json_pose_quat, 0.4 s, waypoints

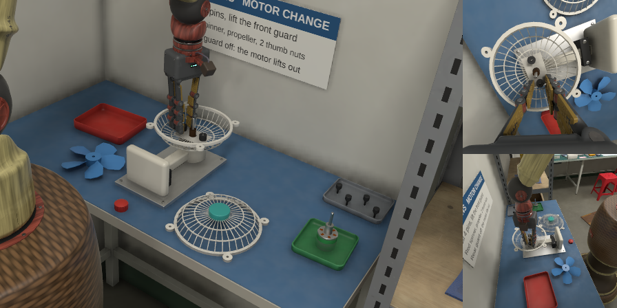R 575 148 898, 0 0 -100, -100 10 0, 26. Base. Camera -216 -705 1565, 63 56 -54, 70 -71 9
{"arm": {"position": [0.575, 0.148, 0.898], "rotation": [0.002, 0.672, -0.740, -0.001], "gripper": 0.026}, "base": [0.000, 0.000, 0.000]}

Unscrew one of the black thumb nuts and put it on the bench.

{"arm": {"position": [0.574, 0.146, 0.899], "rotation": [0.003, 0.459, -0.888, 0.000]}}
